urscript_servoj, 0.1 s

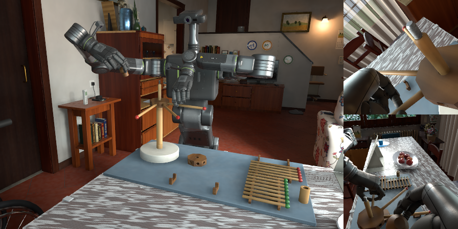R joints 99 44 -69 64 136 -94 -13, 490 -202 409, -51 40 -76, 53 84 8, 30, tips 15 25 124, 23 69 125, 6 69 125, -10 43 56, -22 42 51. L joints 100 27 -86 120 62 -92 84, 432 26 250, 1 3 -100, -99 12 0, 0, tips 19 -36 106, 19 -56 107, 6 -45 63, -10 -43 56, -21 -40 52. Torso joints 270. Base. Camera 1423 279 476, -93 -27 -24, -28 96 1
servoj([1.7300, 0.7743, -1.2041, 1.1085, 2.3820, -1.6429, -0.2255]) # right
rq_move(177) # right
set_thumb([0.015, 0.025, 0.124]) # right
set_index([0.023, 0.069, 0.125]) # right
set_middle([0.006, 0.069, 0.125]) # right
set_ring([-0.010, 0.043, 0.056]) # right
set_little([-0.022, 0.042, 0.051]) # right
servoj([1.7531, 0.4642, -1.5010, 2.0893, 1.0786, -1.5975, 1.4717]) # left
rq_move(255) # left
set_thumb([0.019, -0.036, 0.106]) # left
set_index([0.019, -0.056, 0.107]) # left
set_middle([0.006, -0.045, 0.063]) # left
set_ring([-0.010, -0.043, 0.056]) # left
set_little([-0.021, -0.040, 0.052]) # left
set_torso([0.270])
set_base([0.000, 0.000, 0.0000])

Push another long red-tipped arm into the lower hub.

rq_move(215) # right
set_thumb([0.016, 0.037, 0.122]) # right
set_index([0.022, 0.064, 0.123]) # right
set_middle([0.006, 0.063, 0.123]) # right
servoj([1.7444, 0.4663, -1.4957, 2.0630, 1.0785, -1.5411, 1.3795]) # left
set_thumb([0.019, -0.042, 0.103]) # left
set_index([0.020, -0.051, 0.105]) # left
set_middle([0.006, -0.044, 0.063]) # left
set_little([-0.020, -0.040, 0.053]) # left
set_base([0.000, 0.000, -0.0002])
